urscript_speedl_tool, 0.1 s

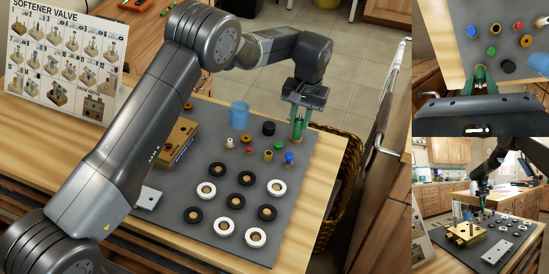R 247 767 824, 0 100 0, -90 0 44, 24. Base. Camera 1677, 0 71 71, 100 1 0

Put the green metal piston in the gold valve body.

speedl(in_tool([0.001, 0.003, -0.069, 0.00, 0.00, 0.00]), a=5)
rq_move(223)
set_base([0.000, 0.000, 0.00])
